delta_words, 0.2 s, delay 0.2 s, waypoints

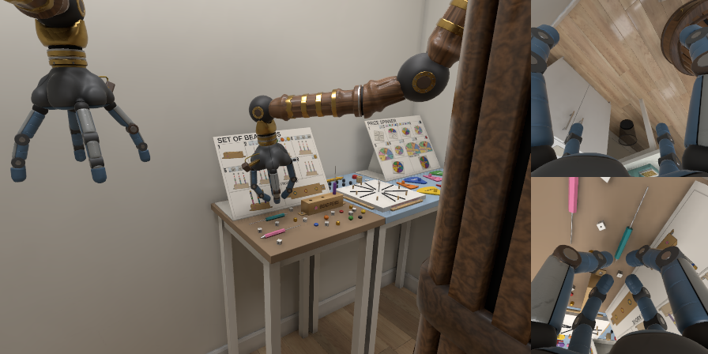R 25 338 935, 12 99 12, -10 -11 99, 33, tips 0 -26 178, 26 0 179, 0 27 179, -26 0 179. L -359 135 587, 0 100 0, 79 0 62, 195, tips 0 110 179, 110 0 179, 0 -110 179, -110 0 179. Base. Camera 1225, -1 28 96, 100 2 0

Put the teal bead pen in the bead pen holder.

R left 20 down 24 near 7 tipnear 6 cw 20 tipleft 8 open 1t500501500i499500500m500500500r501500499 L right 0 tipaway 0 B500500500
